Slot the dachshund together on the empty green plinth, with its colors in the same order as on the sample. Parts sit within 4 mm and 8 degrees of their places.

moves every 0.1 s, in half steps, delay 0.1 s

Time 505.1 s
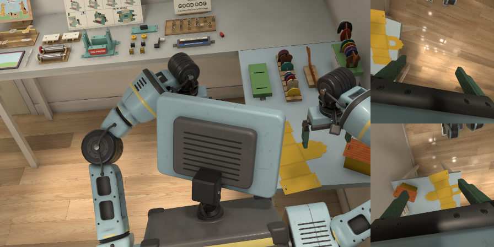C544 R569733456500600501400500492110e605701391 L475733484499600500400499492110e415710448

hold
B503501502
B511503509
B522505517
B533508525
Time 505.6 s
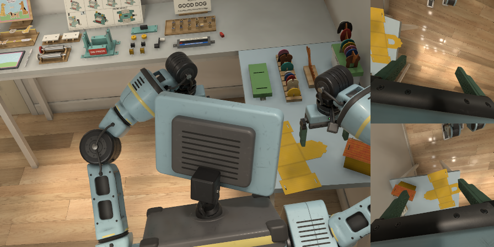C544 R566733461500600501401500489110e603701398 L471733487499600500401499489110e411710450

B543511533
B551513539
B556515543
B560517546
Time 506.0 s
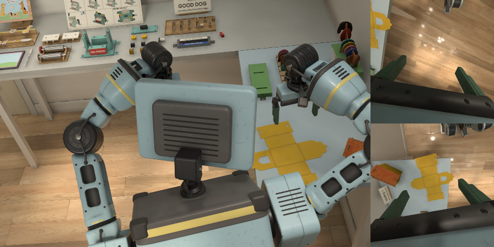C544 R547733491500600501402500478110e591701432 L449733506499600500403499478110e394710462

B562518548
B562517549
B560516548
B557515544
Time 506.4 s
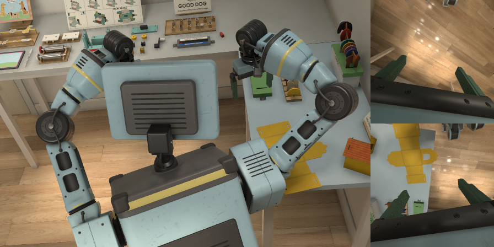C544 R517733525500600501407500464110e569701473 L418733526500600499407499463110e371710473

B551514539
B544512534
B535509528
B525506520
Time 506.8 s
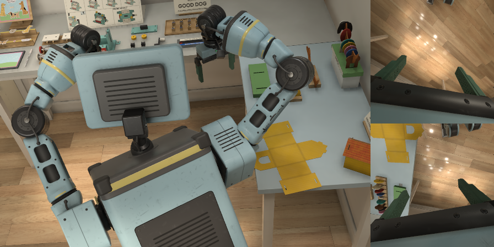C544 R492733547500600501411500454110e550701501 L394733537500600499411500454110e353710480

B514504511
B504501502
B501501496
B502502491
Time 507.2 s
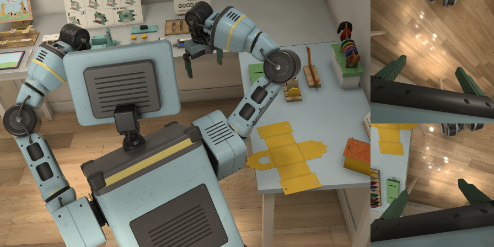C544 R488733550500600501412500453110e546701505 L390733538500600499412499452110e349710481

B505504485
B508506480
B510507475
B511508470
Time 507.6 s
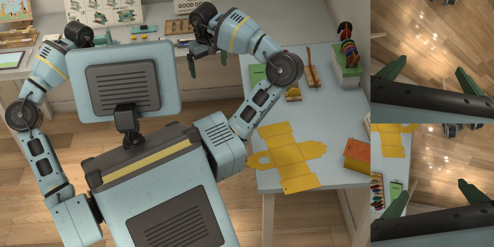C544 R491733549500600501409500458110e547701501 L393733543500600499409499458110e349710488

B513509465
B515511461
B516512456
B517513451
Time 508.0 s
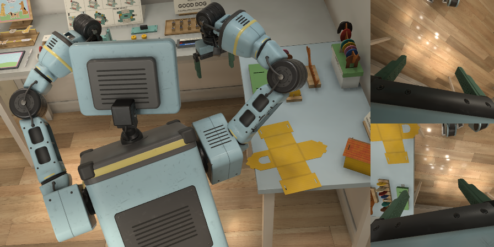C544 R497733547500600501405500469110e547701492 L399733553500600499405499469110e349710503

B519514447
B521515443
B522516439
B524517435
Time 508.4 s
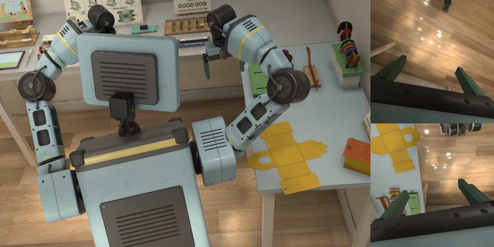C544 R506733542500600501401500486110e545701479 L410733565499600500401499486110e352710525

B525518432
B526518429
B527519426
B528520424
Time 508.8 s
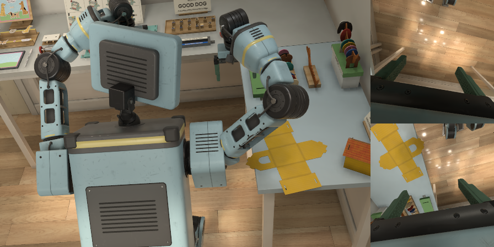C544 R517733532500600501401500511110e540701464 L430733578499600500401499510110e362710551

B529520422
B530520420
B530521418
B531521417
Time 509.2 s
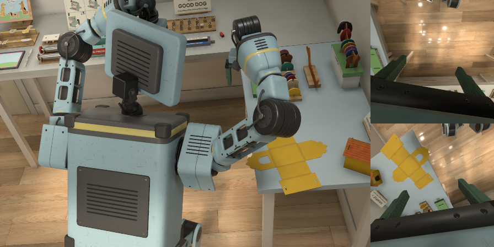C544 R524733522500600501405500532110e531701449 L449733586499600500405499532110e379710576

B531521416
B531521415
B531522415
B532522416
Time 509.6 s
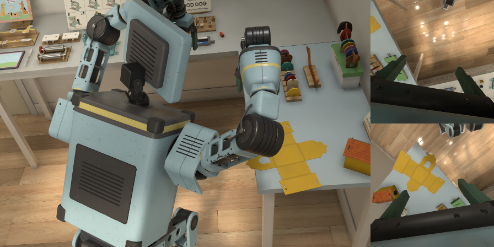C544 R529733508501600501417500556110e517701435 L473733589499600500417499555110e403710598

B532521416
B531521417
B530521418
B530521419
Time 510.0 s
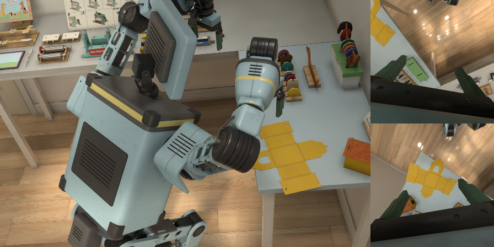C544 R531733494501600500434500575110e500701427 L497733587499600500433499575110e432710613

B529520420
B528520423
B527519426
B527518428
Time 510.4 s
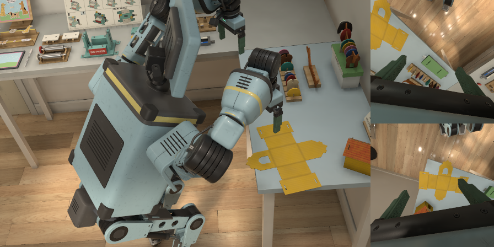C544 R529733481501600500453500589110e483701423 L518733579499600500453499588110e461710620

B526518431
B524517434
B522516438
B521515441
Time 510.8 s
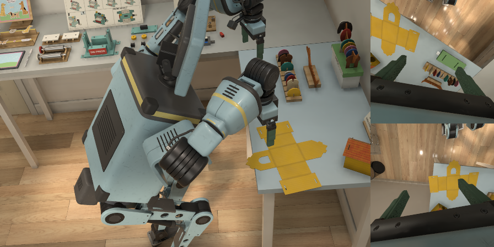C544 R525733470501600500473500596110e468701422 L534733568499600500472499596110e487710620

B520515445
B518514450
B517512455
B515511459
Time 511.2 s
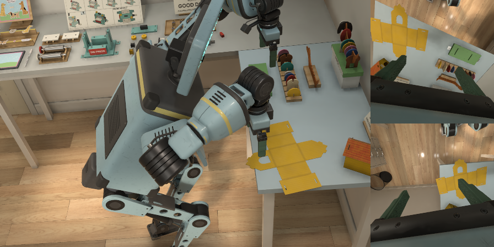C544 R520733463501600500488500599110e457701424 L545733558500600501487499599110e506710616

B513510463
B511508468
B510507473
B508506478
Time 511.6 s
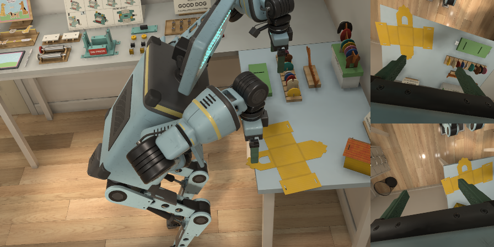C544 R516733458501600500498500600110e450701426 L551733550500600501498499600110e518710612

B506505484
B503503489
B502502494
hold
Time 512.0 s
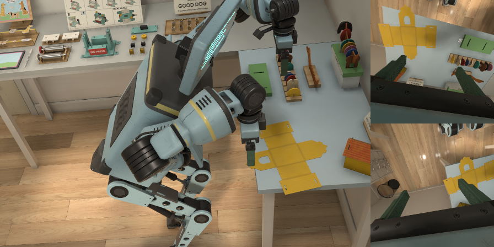C544 R515733456501600500502500600110e447701427 L553733547500600501501499600110e522710611

hold
hold
hold
L505514523500500500494
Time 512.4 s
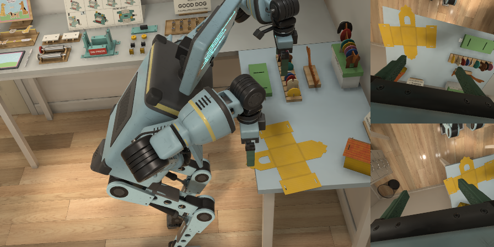C544 R515733456501600500502500600110e447701427 L553733547500600501501499600110e523710611

L513530552500500500483
L518542576
L521548587500500500488
L521552591e497532589
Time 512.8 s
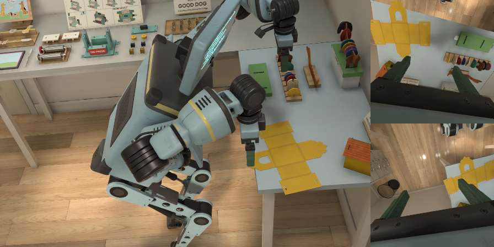C544 R515733456501600500502500600110e447701427 L556742562500600500501500600083e525716626

L522554594500498500489
L522554594
L522552594500500500490
L520552593e481538574
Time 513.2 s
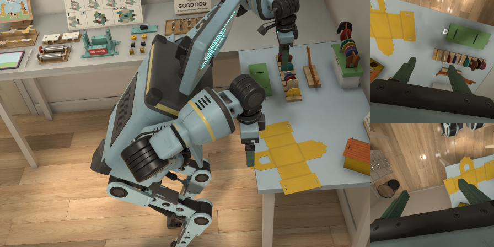C544 R515733456501600500502500600110e447701427 L561753583500600500501500600061e523724645

L520552593500500500489e476536569
L520552593e477540563
L522552594500500500489e475540559
L523552592e473538554
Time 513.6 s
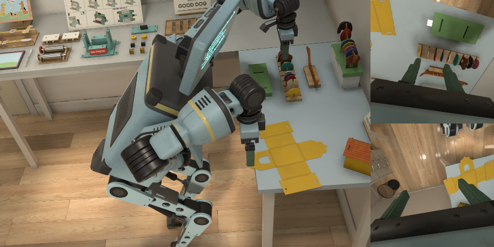C544 R515733456501600500502500600110e447701427 L566765603500600500501500600039e517733660

L521554591503498499490e472536548
L520554593
L520552593500500500490
L521552591
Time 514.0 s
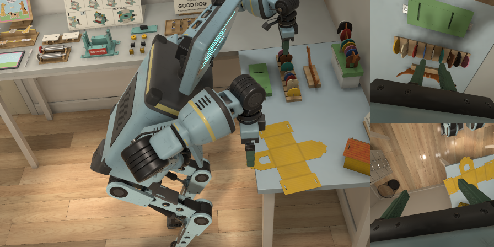C544 R515733456501600500502500600110e447701427 L571778626500600500501500600019e511741670

L521550587500500500497
L516546563
L509540534
L502522513
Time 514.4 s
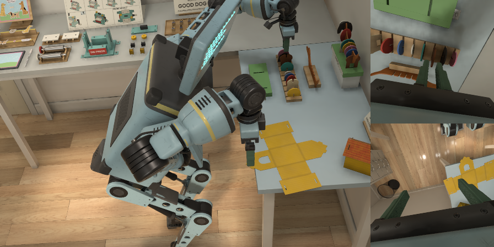C544 R515733456501600500502500600110e447701427 L574787638500600499501501600016e507747674

L500506504
L500500500
hold
L501504498
L504522497e500500500
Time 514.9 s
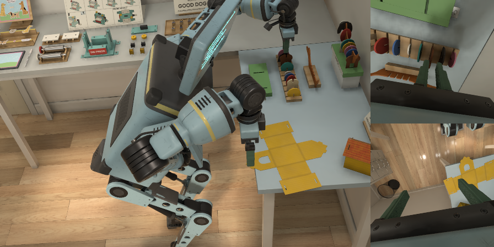C544 R515733456501600500502500600110e447701427 L574788638500600500501500600016e507748675

L506540494
L505546496
L501542498
L500524500
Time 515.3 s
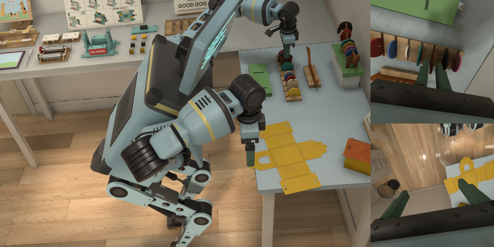C544 R515733456501600500502500600110e447701427 L575798637500600500501500600016e508750675

hold
L500500500
L500500500501500498484
hold
L500500500500500500500
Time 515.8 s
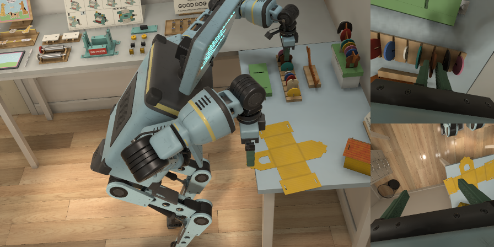C544 R515733456501600500502500600110e447701427 L575799637500600500501500600008e507751675

hold
L500496500
L498474499
L496450495
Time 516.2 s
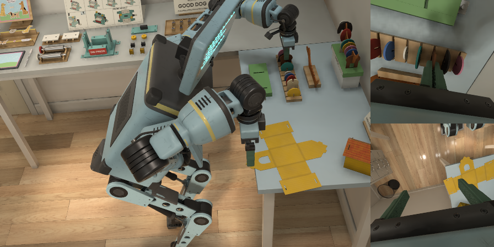C544 R515733456501600500502500600110e447701427 L575798637500600500501500600004e507750675

L483432482
L469426465501500498500
L452446446500500496500e487474502
L440474435500500496500e485482506
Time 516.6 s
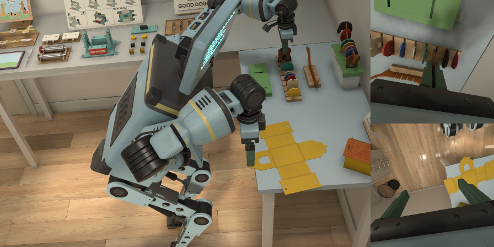C544 R515733456501600500502500600110e447701427 L570783632502600500501499600004e506745675

L433494430499500497500e491492504
L433506427497500496500e495494502
L432510424498500495500
L433512427498500495500
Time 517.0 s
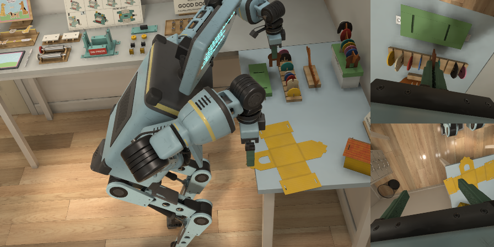C544 R515733456501600500502500600110e447701427 L555782616506600500500499600004e505743675

L441522434
L450534446499500497500
L469542465
L486540483e505508498
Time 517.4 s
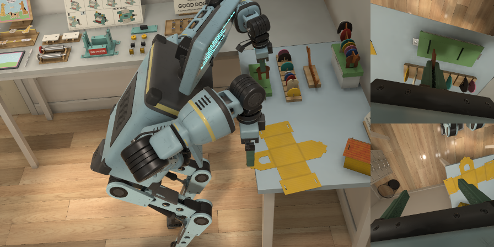C544 R515733456501600500502500600110e447701427 L543788603509600501500499600004e507744674

L496524495e500502500
L500508500
hold
hold
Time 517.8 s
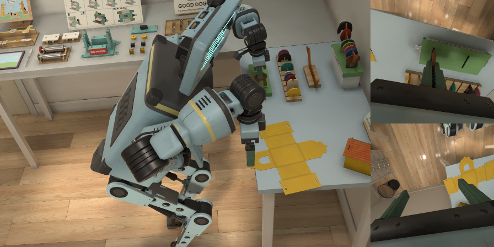C544 R515733456501600500502500600110e447701427 L542792602509600500500500600004e507744674

L502506501
L504514500
L503514499
L500510500
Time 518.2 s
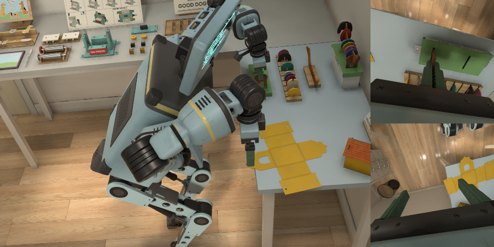C544 R515733456501600500502500600110e447701427 L543794602509600500500500600004e508745674

L497506501
L496504500
L498504499500500504500
L503504499500500509500
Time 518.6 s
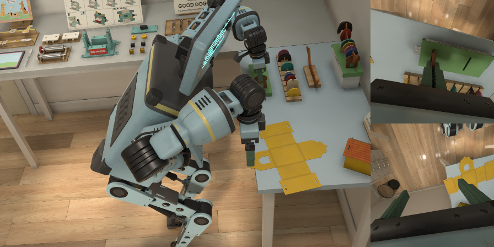C544 R515733456501600500502500600110e447701427 L542795602507600500500500600004e508745674

L504506500501500512500
L504510500501500512500
L504514500
L502514501
